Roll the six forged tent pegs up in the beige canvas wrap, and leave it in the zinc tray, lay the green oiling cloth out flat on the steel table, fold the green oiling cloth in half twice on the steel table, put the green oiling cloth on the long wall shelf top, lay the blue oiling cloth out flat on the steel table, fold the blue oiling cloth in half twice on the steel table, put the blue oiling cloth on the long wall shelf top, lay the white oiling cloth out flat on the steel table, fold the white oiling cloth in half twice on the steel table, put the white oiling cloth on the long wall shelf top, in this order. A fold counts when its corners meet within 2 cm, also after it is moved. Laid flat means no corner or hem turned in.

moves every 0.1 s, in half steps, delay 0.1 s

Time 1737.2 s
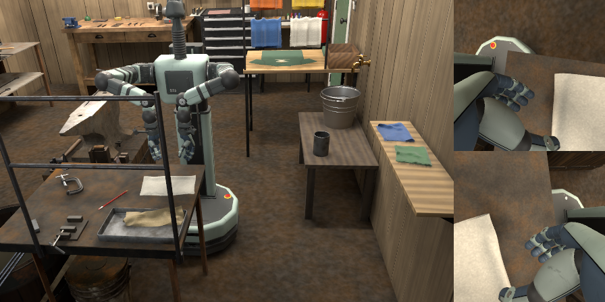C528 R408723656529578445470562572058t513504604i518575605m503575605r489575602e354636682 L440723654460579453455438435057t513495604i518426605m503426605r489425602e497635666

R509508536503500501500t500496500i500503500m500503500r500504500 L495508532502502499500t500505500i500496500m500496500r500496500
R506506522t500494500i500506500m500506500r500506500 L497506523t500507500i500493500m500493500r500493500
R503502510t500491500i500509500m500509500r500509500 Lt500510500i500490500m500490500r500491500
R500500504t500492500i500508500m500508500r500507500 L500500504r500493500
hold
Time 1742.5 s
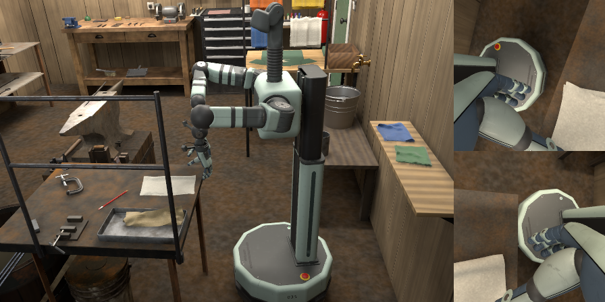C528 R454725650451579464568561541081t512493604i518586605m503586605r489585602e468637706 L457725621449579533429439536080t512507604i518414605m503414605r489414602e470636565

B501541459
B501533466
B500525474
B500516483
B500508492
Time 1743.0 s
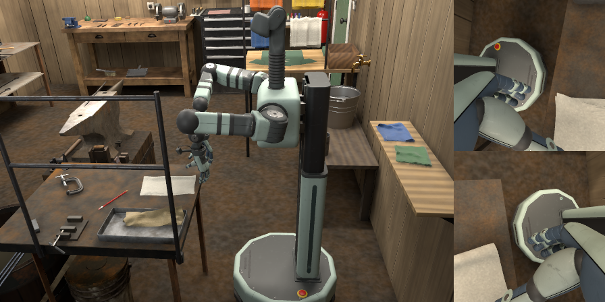C528 R456725645446579471573561531081t512493604i518586605m503586605r489585602e477637700 L455725616453579540435439545080t512507604i518414605m503414605r489414602e462636559

hold
hold
hold
hold
hold
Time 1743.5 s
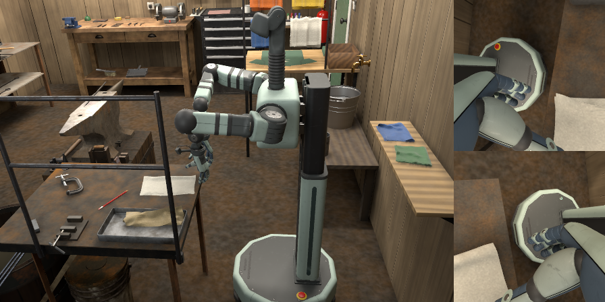C528 R456725645446579471573561531081t512493604i518586605m503586605r489585602e477637699 L455725616454579540435439545080t512507604i518414605m503414605r489414602e462636559

R502506499 L502506499
R500516500501500497500m500501500r500501500 L501516502499500498500
R497532502 L498532505
R495544503502500495500t500499500i500501500m500501500r500502500 L496546505498500497500
R493554504502498492500m500501500 L496554505497500495500
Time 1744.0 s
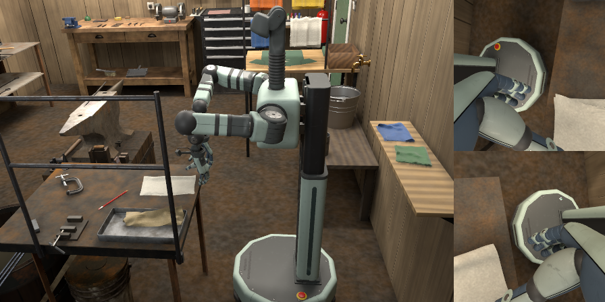C528 R456728645447580471574560531081t512493604i518586605m503586605r489586602e476640699 L454728616454580539434440546080t512507604i518414605m503414605r489414602e461639560

R494556501504498491500i500501500 L497558506497500495500
R494554501502500492500t500499500i500501500m500501500r500501500 L497554506497500495500
R494548501503500494500m500502500 L498548505497500495500
R497540502503498494500t500499500 L499540503497502495500
R500534500502498495500m500501500 L500534500
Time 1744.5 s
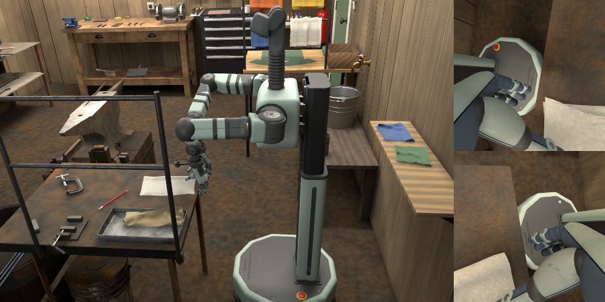C528 R454744646454585474578553533081t512491604i518587605m503588605r489588602e474650692 L453744618459583537431445548080t512507604i518414605m503414605r489414602e460649567

R500530500501500497500 L500530500499500498500
R500528500 L500528500
R500524500 L500524500
R500520500m500499500 L500520500t500499500m500501500
R500510500 L500512500501500502500t500497501m500502500
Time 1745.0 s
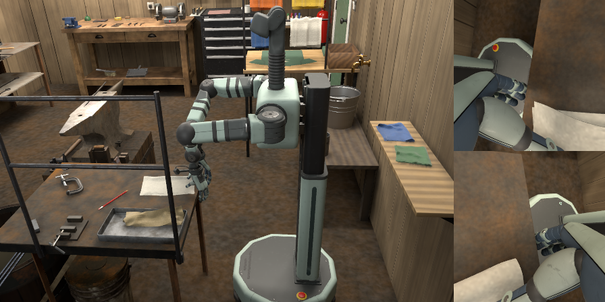C528 R453751646456586474579551534081t512491604i518588605m503589605r489588602e473654690 L452751618460584536431447548080t512507604i518414605m503414605r489414602e460654569

R503504501t500502501i500498501r501499500 Lt500491502i500504501m500503501r500505500
R504502500499500503500m500498500r501498500 L504502500501500502500t500498500i500502500m500502500r500502500
R506500499498500504500t500504501r500499500 L505500502502500503500t500497501i500499500m500501500r500503500
R507500496498500504500i500498500m501500500r500496500 L507500501502500503500t500488502i500504501m500504500r500503500
R507498496498500504500t500508502i500497500m500498500r500495500 L507500501502500503500t500497500i500502500m500503500
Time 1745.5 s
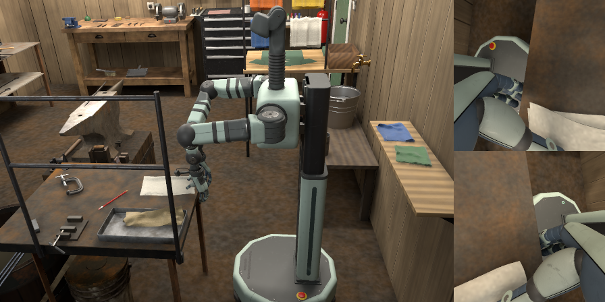C528 R454753646454585473578553533081t512491604i518585606m503586605r490587602e474655691 L453753618458583538432444548077t513506605i518415606m503417605r489418602e460655568

R509498495498500505500t500503501i500502499r500499500 L507500501504500502500i500503500m500503500
R507498496498502505500t500506500i500501499m500495500r500498500 L510500501504500502500t500503499i500501499m500503500r500503500
R507500496498502505500t500505500i500502499m500495500r500496500 L507498501503498505500i500502499
R507500496497500506500i500500499m500495500 L505498502503498505500t500502500i500503499m500504500r500504500
R508498498497500506500t500506500i500498498m500495500r500496500 L505498502503500505500i500504500
